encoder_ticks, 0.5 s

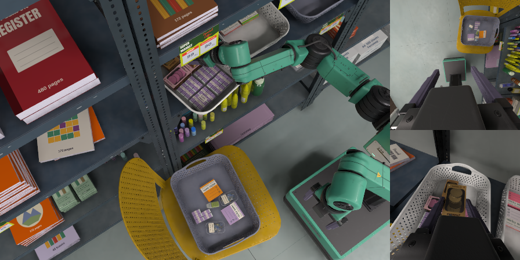R joints 115 86 -97 84 46 -83 61, 444 -684 1070, 30 -70 -65, -92 -39 -1, 52. L joints 134 -12 -95 36 128 -115 55, 456 -43 1151, 0 0 -100, 0 -100 0, 80. Torso joints 659. Camera 802 -51 2200, -18 -32 -93, -83 55 -3
3351,3022,941,3003,2571,1103,2741,52,3568,1908,969,2452,3508,736,2672,80,659

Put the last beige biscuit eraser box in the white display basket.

3375,2985,791,2793,2616,1265,2719,42,3569,1913,968,2459,3510,737,2674,80,659
